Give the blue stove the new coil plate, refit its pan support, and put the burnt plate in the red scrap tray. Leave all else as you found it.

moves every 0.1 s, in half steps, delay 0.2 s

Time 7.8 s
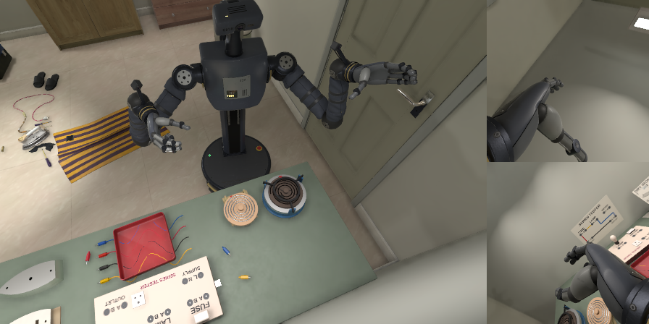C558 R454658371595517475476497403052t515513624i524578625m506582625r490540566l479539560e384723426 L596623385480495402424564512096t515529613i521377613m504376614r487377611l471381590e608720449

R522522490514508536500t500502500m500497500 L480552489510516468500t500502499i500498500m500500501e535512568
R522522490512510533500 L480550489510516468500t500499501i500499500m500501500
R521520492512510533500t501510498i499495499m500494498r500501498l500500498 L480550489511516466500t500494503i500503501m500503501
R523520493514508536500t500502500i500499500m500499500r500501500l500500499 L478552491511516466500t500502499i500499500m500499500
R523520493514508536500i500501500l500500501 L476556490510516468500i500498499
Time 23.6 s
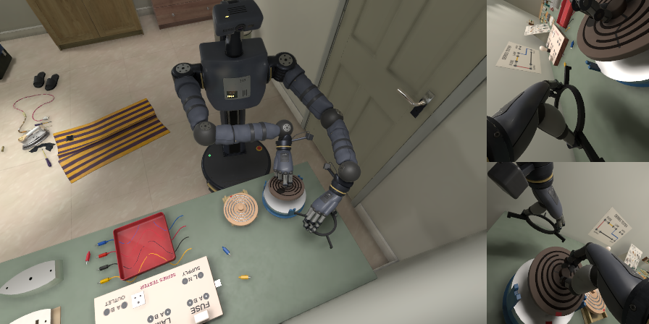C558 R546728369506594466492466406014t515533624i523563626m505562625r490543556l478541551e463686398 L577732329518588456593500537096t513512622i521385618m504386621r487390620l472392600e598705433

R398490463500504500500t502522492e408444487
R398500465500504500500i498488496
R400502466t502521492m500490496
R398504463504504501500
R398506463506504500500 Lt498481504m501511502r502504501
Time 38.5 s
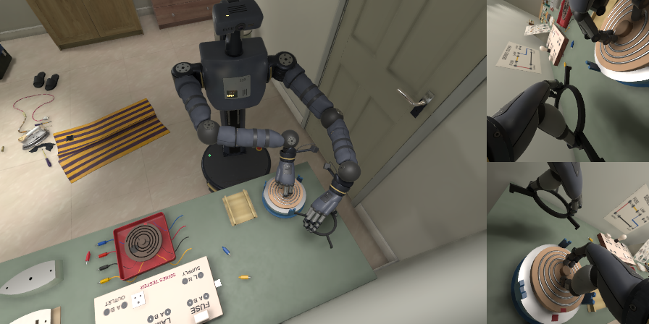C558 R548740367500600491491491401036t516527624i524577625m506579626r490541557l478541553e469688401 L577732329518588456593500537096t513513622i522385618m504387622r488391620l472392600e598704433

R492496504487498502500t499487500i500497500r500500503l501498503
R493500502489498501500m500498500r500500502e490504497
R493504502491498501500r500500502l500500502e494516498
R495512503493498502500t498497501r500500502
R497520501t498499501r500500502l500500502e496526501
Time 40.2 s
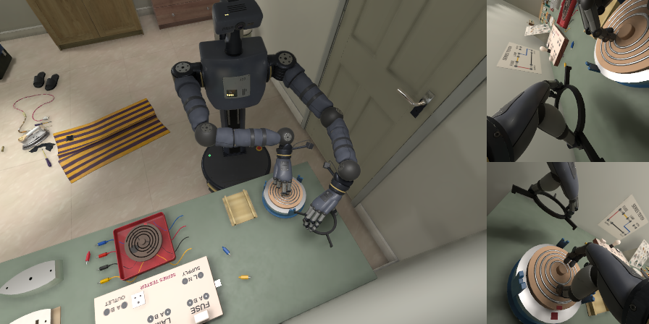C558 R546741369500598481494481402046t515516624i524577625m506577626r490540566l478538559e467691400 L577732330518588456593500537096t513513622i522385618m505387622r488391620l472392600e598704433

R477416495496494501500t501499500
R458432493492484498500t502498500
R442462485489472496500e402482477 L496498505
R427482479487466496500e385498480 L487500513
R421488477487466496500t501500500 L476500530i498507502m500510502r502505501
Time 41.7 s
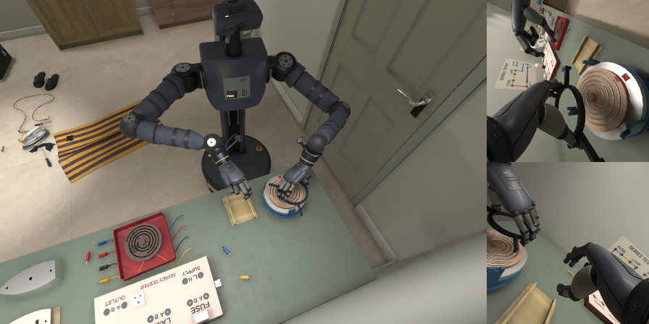C558 R499721354528589463553454429045t515517624i524577625m506577626r490540566l478538559e393684408 L551733363519588457593498536096t513513622i521386618m504387622r488391620l472392600e613711451

L499514502
R502500501500500500500 L500504500
hold
hold
hold
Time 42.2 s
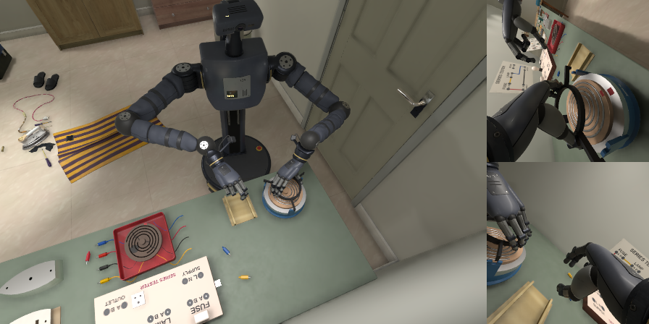C558 R498721353529588463554453431045t515517624i524577625m506577626r490540566l478538559e392684408 L549737367518588457593498536096t513513622i521386618m504387622r488391620l472392600e613713452

L500500500
hold
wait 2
L499500502
hold
hold
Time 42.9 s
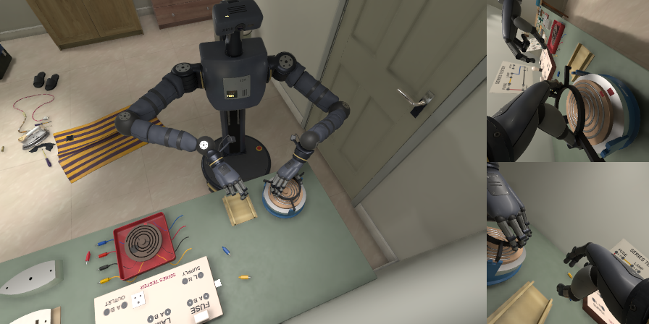C558 R498721353529588463554453431045t515517624i524577625m506577626r490540566l478538559e392684408 L549737367518588457593498536096t513513622i521386618m504387622r488391620l472392600e613713452

hold
L499502502
L497508501499500502500
L497514501
L499518502r501506502
L500518500
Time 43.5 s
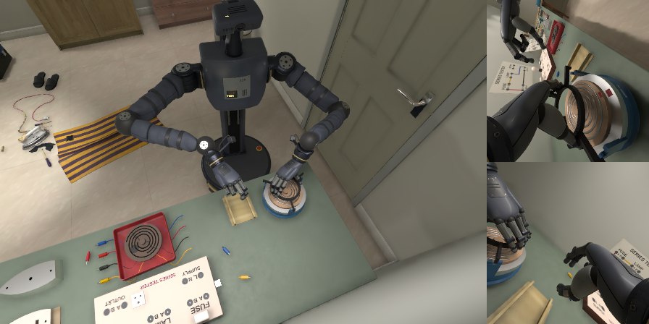C558 R498721353529588463554453431045t515517624i524577625m506577626r490540566l478538559e392684408 L548739367518588457593499536096t513513622i521386618m504387622r488391620l472392600e613714452

L500516500
L499512502
L499508502t498485503i499505502m500507501r501503501
L500504500t499495502i500502501m500502501r500501500l500499500
Lt500501500i500499500m500499500r500499500
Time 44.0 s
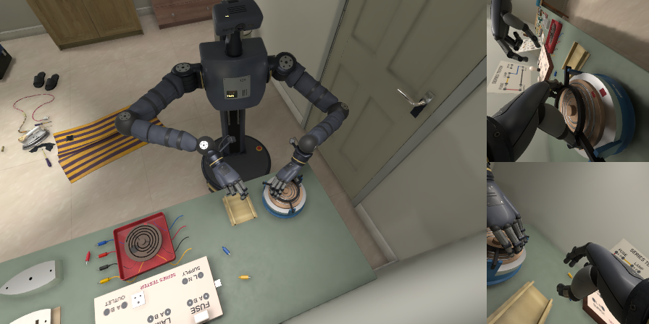C558 R498721353529588463554453431045t515517624i524577625m506577626r490540566l478538559e392684408 L548743367517588456593499536096t513512622i521386618m504387622r487391620l472392600e613715453

Lt500502499i500498499m500498499r500498499l500498498
Lt501503498i500497497m500497497r501497498l500497497
Lt500503498i500496497m500496497r501496497l500495497
Lt502512492i500492494m500493494r500491494l500490492
Lt505511493i500494496r500492494
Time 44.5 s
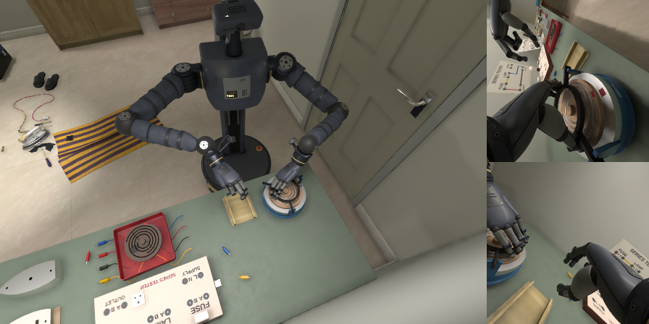C558 R498721353529588463554453431045t515517624i524577625m506577626r490540566l478538559e392684408 L549743367518588457593499536096t513518620i521381615m504383619r488387618l472389597e613716453

Lt501507495i500498499r500493495l499495495
Li500502502r500496497
Lt499501499i500502502l500499499
hold
hold
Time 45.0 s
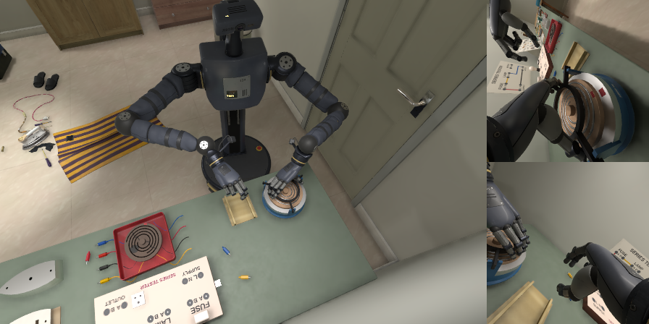C558 R498721353529588463554453431045t515517624i524577625m506577625r490540566l478538559e392684408 L548743367518588457593499536096t515528614i521378613m504377614r487377611l471382591e613716453

L500482500
L501460503
L513436506
L527424513
L551432525
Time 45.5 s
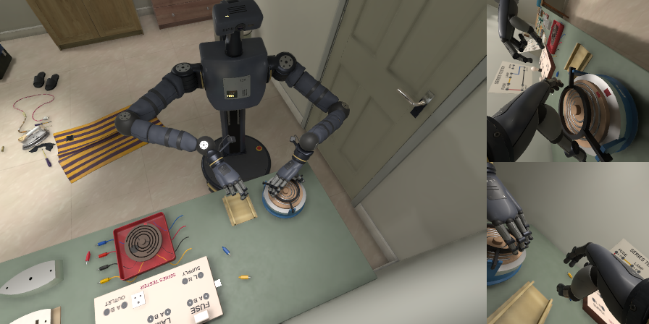C558 R498721353529588463554453431045t515517624i524577625m506577626r490540566l478538559e392684408 L550735368518588457593499536096t514528613i521378613m504377614r487377611l471380590e614712453

L571452533
L582464539
R500498500 L580468538
L562476530
L540484519
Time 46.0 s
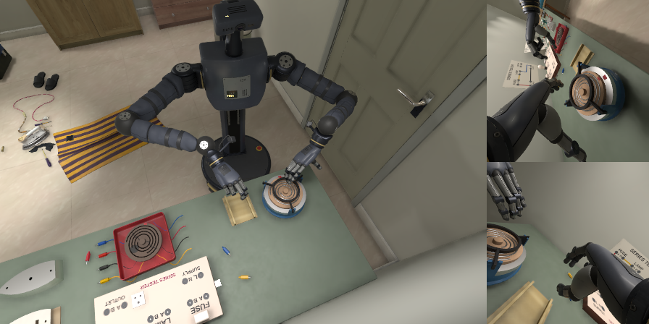C558 R498721353529588463554453431045t515517624i524577625m506577626r490540566l478538559e392684408 L568722376517588456593499536096t514528613i521378613m504377614r487377611l471380590e623705465

L520492509
hold
hold
hold
L500498500
hold
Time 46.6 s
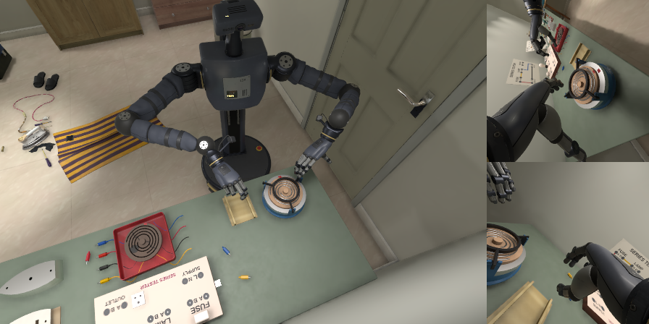C558 R498721353529588463554453431045t515517624i524577625m506577626r490540566l478538559e392684408 L573720379518588457593499536096t514528613i521378613m504377614r487377611l471380590e625703470

hold
hold
hold
hold
hold
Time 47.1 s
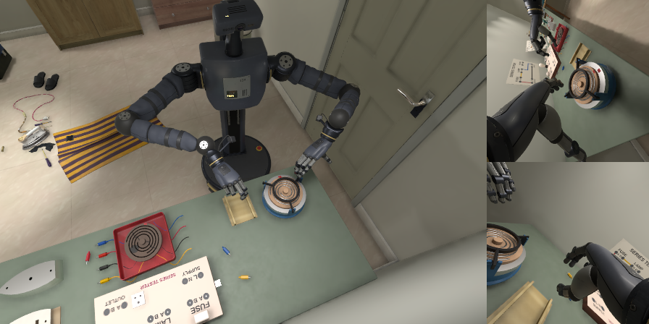C558 R498721353529588463554453431045t515517624i524577625m506577626r490540566l478538559e392684408 L574719379518588457593499536096t514528613i521378613m504377614r487377611l471380590e625703470

hold
hold
hold
hold
hold
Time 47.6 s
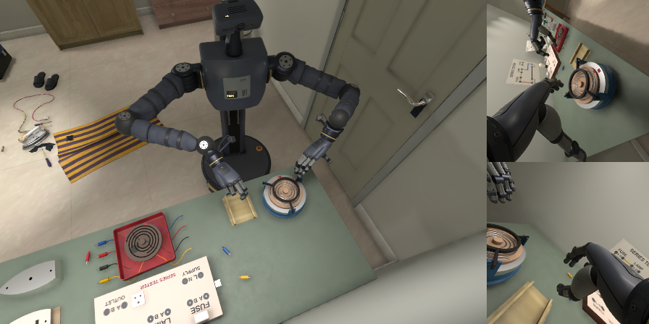C558 R498721353529588463554453431045t515517624i524577625m506577626r490540566l478538559e392684408 L574719379518588457593499536096t514528613i521378613m504377614r487377611l471380590e625703470

done
